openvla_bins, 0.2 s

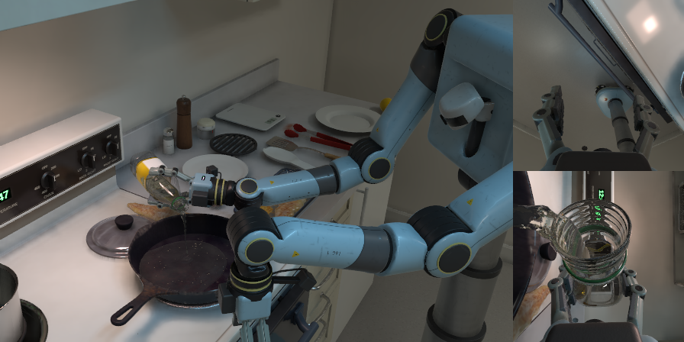R -248 32 1326, -99 -11 0, 9 -84 -54, 62. L -16 296 916, -5 88 47, -26 -47 84, 104. Camera 824, 5 -88 -47

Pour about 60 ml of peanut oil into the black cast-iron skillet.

128 128 129 121 130 123 140 128 128 128 128 128 128 255
